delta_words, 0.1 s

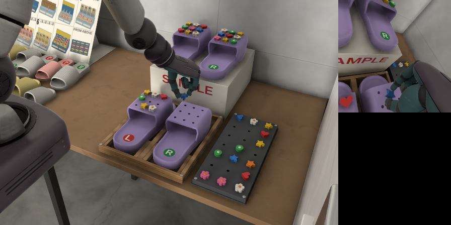R 42 533 818, 4 100 2, 95 -4 31, 8, tips 15 30 125, 16 62 126, 7 43 69, -10 41 61, -21 40 56. Base. Camera 656, 0 59 80, 100 0 0

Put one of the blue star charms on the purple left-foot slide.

R left 62 down 1 away 18 cw 10 close 8t501506499i501494498m500500500r500500500l501499500 B500500500
